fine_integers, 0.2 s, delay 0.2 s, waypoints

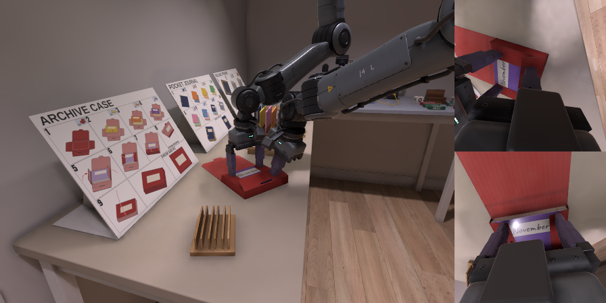R 285 -75 33, 0 0 -100, -86 -50 0, 94. L 204 -20 45, 17 -29 -94, -48 81 -34, 0. Base. Camera 351 628 365, -1 -93 -37, -100 3 -4
28467,-7505,3304,27214,-15650,-33,9389,20412,-1983,4508,-7928,29003,-5089,0,0,0,0

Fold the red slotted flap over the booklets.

28161,-7629,2974,27200,-15669,-94,9400,19469,44,5508,-7929,29002,-5073,138,-15,-30,2
